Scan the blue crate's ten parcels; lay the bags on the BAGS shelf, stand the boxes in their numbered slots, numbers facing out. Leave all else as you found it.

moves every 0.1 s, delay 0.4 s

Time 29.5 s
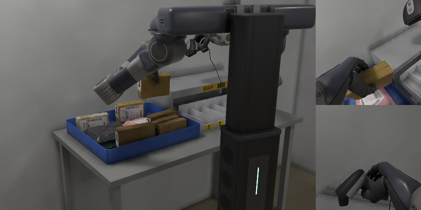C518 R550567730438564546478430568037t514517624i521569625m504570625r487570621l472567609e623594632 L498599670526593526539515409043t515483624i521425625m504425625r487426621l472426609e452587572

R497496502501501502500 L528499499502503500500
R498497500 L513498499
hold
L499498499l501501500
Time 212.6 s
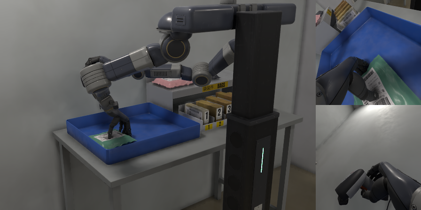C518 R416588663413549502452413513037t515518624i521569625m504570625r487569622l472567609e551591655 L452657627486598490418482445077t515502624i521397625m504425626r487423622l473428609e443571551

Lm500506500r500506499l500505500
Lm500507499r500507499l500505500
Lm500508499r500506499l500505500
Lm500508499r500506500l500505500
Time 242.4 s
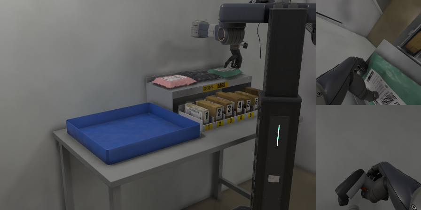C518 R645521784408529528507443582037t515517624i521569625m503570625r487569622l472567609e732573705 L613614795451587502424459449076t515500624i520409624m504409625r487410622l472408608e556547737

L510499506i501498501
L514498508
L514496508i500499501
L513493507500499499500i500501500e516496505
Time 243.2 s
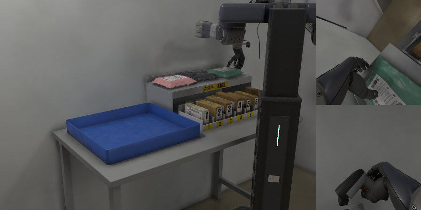C518 R645521784408529528507443582037t515517624i521569625m503570625r487569622l472567609e732573705 L618613799452587502424459449075t515497625i522406625m504409625r487409621l473409608e562547739

L500471500504496493500e490488496
Rt503529493i499484495 L500481499503497496500
L500490499501498498500
hold
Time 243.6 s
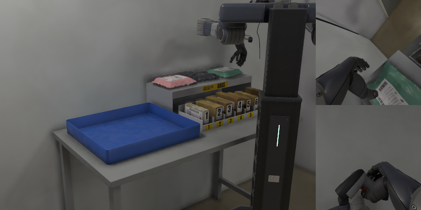C518 R645521784408529528507443582037t515517624i521569625m503570625r487569622l472567609e732573705 L623604802458591503424467444074t515497625i521409625m504409625r487409621l473409608e562543739

hold
hold
B499500500
B494501500
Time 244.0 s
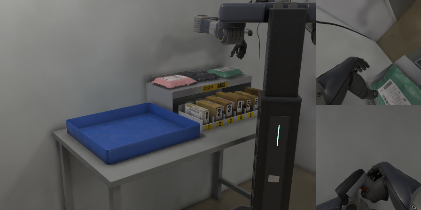C518 R645521784408529528507443582037t515517624i521569625m503570625r487569622l472567609e732573705 L623595802465593505425475439074t515498625i521409626m504409625r487409621l473409608e559539738

B484504500
B473507500
B464509499
B455511499
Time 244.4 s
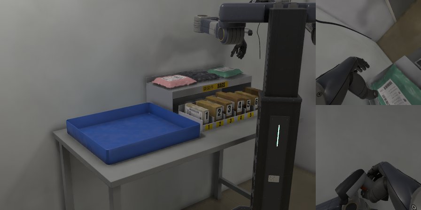C518 R645521784408529528507443582037t515517624i520569625m503570625r487569622l472567609e732573705 L623595802465594505425475439074t515498625i521409626m504409625r487409621l473409608e559539738

B448512500
B442513500
B439514500
B437515499
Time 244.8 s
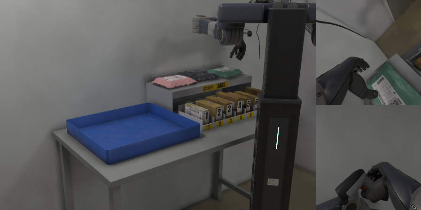C518 R641521774408528528507443582037t515517624i520569625m503570625r487569622l472567609e728573695 L620595793465593505425475439074t515497625i521409626m504409625r487409621l473409608e554539728

B436516499
B437515499
B440514500
Rt501529492m501493498 B445513500
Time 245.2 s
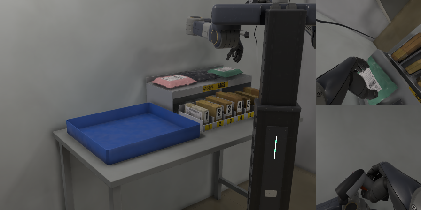C518 R631521750408529528507443582037t515517624i520569625m503570625r487569622l472567609e718573671 L610595769465593505425475439074t515497625i521409626m504409625r487409621l473409608e545539704

B452512500
B460510500
B468507500
B478505499
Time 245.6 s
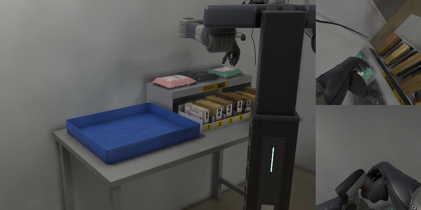C518 R620520723408529528508443582037t515517624i520569625m503570625r487569622l472567609e707573645 L599595742465594505425475439074t515497625i521409626m504409625r487409621l473409608e534539678

B488503499
hold
hold
hold
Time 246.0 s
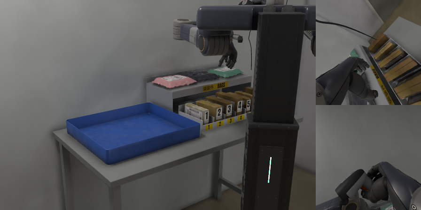C518 R612520706408529528508443582037t515517624i520569625m504570625r487569622l472567609e699573628 L591595725465594505425475439074t515497625i521409626m504409625r487409621l473409608e527540661

hold
hold
hold
hold
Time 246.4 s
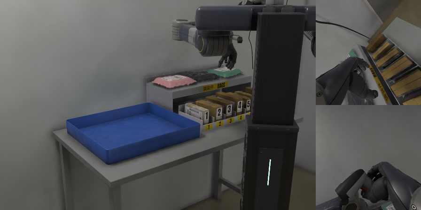C518 R612521704409529528508443582037t515517624i520569625m504570625r487569622l472567609e698573625 L591595722465594505425475439074t515497625i521409626m504409625r487409621l473409608e526540658

hold
hold
hold
R501500498
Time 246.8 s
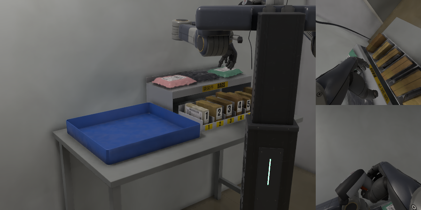C518 R612520703408529528508443582037t515517624i520569625m504570625r487569622l472567609e698573625 L590595722465594505425475439074t515497625i521409626m504409625r487409621l473409608e525539658

R506506502500503500500
R513516508501505500500
R522529514501508499500
R529539518502511499500
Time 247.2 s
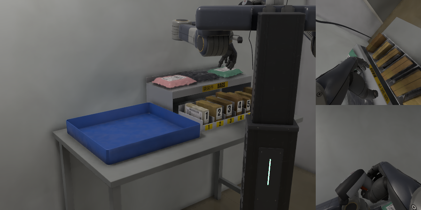C518 R612521704408529528508443582037t515517624i520569625m504570625r487569622l472567609e698573625 L591595722465593505425475439074t515497625i521409626m504409625r487409621l473409608e526539658

R530546516503512498500e501528478
R528549511503511496500
R526550505504510496500
R524552501504510495500
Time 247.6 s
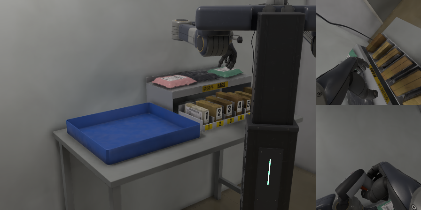C518 R617528708411529535513443581037t515517624i520569625m504570625r487569622l472567609e699578621 L590595722465594505425475439074t515497625i521409626m504409625r487409621l473409608e525539658

R522554497504509495500
R519554493505508495500
R517555489505508494500
R514556486505508494500e520494475
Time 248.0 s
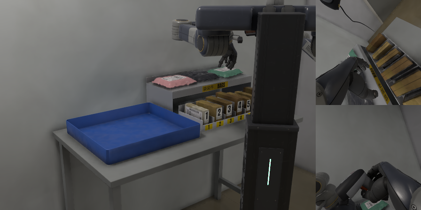C518 R629547714419530549523439576037t515517624i520569625m504570625r487569622l472567609e699591610 L591595722465593505425475439074t515497625i521409626m504409625r487409621l473409608e525539658

R509556483505507494500e514496478
R504555479505505494500e505503480
R499554476506504495500e498509481
R495554474506504495500e493512483
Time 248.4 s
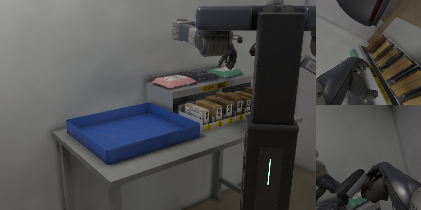C518 R640574713430532564528430566037t515517624i520569625m504570625r487569622l472567609e701598596 L590595722465594505425475439074t515497625i521409626m504409625r487409621l473409608e525539658

R491552471506503495500
R487550469507503495500
R482547467508502496500
R479545466508502497500
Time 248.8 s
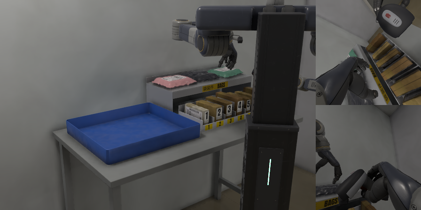C518 R643599705439532573528423557037t514517624i520569625m504570625r487569622l472567609e704600585 L591595722465593505425475439074t515497625i521409626m504409625r487409621l473409608e526540658

R479542468507501498500
R480540473506501498500e478512502
R487539483504501499500
R494536492502500500500
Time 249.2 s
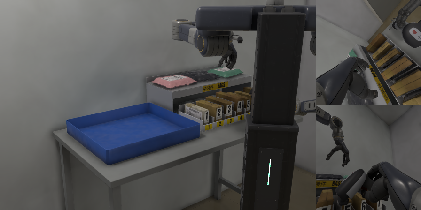C518 R638622692445527579525415547037t515517624i520569625m504570625r487569622l472567609e697607577 L591595722465593505425475439074t515497625i521409626m504409625r487409621l473409608e526540658

R498528497
R499519499
R500509499
hold
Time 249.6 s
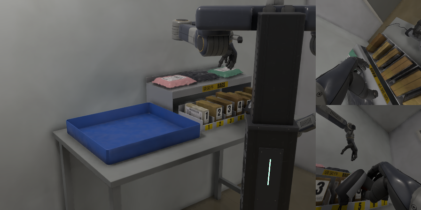C518 R631637681447521582524411538037t515517624i520569625m504570625r487569622l472567609e688612577 L590595722465593505425475439074t515497625i521409626m504409625r487409621l473409608e526539658

hold
hold
hold
hold
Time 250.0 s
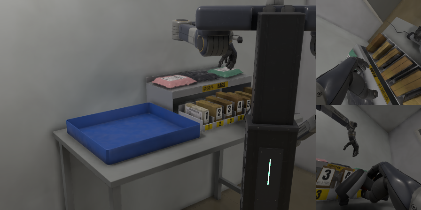C518 R630649680447520582524410537037t515517624i520569625m504570625r487569622l472567609e682614580 L590595722465593505425475439074t515497625i521409626m504409625r487409621l473409608e526539658

R500500500
hold
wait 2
R500500499
R500501500500499500500
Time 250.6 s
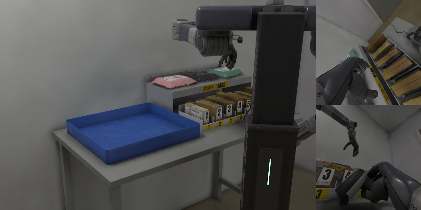C518 R630649680447521582524410538037t515517624i520569625m504570625r487569622l472567609e682614580 L590595722465593505425475439074t515497625i521409626m504409625r487409621l473409608e526539658

R500504500
R500505500500499499500
R499504500
R500503500
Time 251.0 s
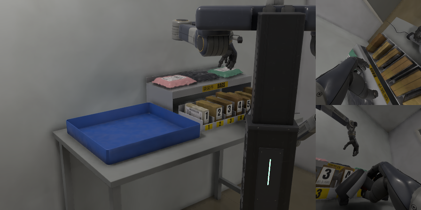C518 R630649680447521582524410538037t515517624i520569625m504570625r487569622l472567609e682614581 L590595722465593505425475439074t515497625i521409626m504409625r487409621l473409608e526539658

hold
hold
hold
Rt502526494i500486496m500493498r500497500
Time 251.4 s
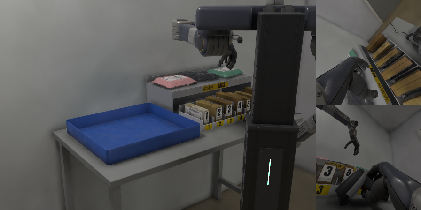C518 R630652681446521582522410538037t515517624i520569625m504570625r487569622l472567609e681614583 L590595722465593505425475439074t515497625i521409626m504409625r487409621l473409608e526539658

Rt501512498i500493498m500497499r500499500
Rt500499500i500501500m500501500r500500499
Rt500498500i500502500m500502500r500501500l500502500
Rt500499500i500502500m500502500r500503500l500504500
Rt500499500i500503500m500503500r500504500l500505500
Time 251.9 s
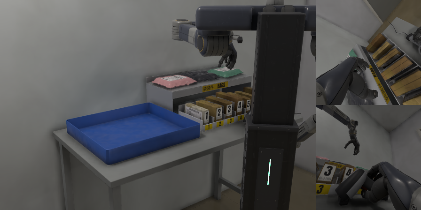C518 R630652681446521582522410538037t515517624i521570625m504570625r487570622l472567609e681614583 L590595722465593505425475439074t515497625i521409626m504409625r487409621l473409608e526539658

Rt500495500i500510500m500510500r500512500l500515500
Rt501493500i500511500m500511500r500512500l500516500
Rt501495500
Rt501500500i500504500
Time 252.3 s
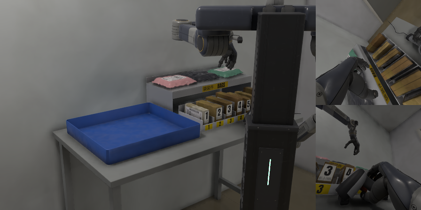C518 R630652681446521582522410538045t514512624i521573625m504573625r487572622l472570609e681614583 L590595722465593505425475439074t515497625i521409626m504409625r487409621l473409608e526539658

hold
R501500497t500503500
R502500494
R504499491
